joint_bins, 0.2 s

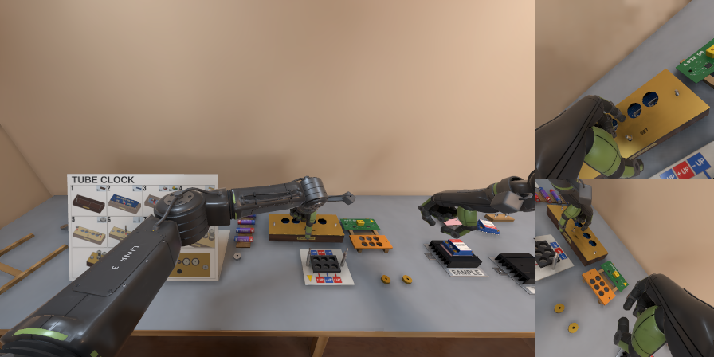R joints 88 64 -74 91 93 -69 -6, 537 -320 975, -1 -1 -100, 84 54 -1, 4, tips 17 33 106, 18 61 108, 7 44 74, -10 40 66, -22 39 59. L joints 85 8 -89 70 54 -78 76, 602 -7 852, -8 -3 -100, -98 -18 8, 43, tips 16 -8 125, 15 -88 125, 7 -43 72, -10 -41 64, -22 -39 58. Torso joints 341. Base. Camera 111 17 1332, 84 18 -52, 21 -98 0

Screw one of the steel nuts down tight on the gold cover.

128 128 128 128 128 128 128 11 128 128 128 128 128 128 128 128 128 128 128 128 128 128 128 132 129 131 130 131 123 126 112 127 128 128 128 129 128 128 128 128 128 128 129 128 128 128 128 128 128 128
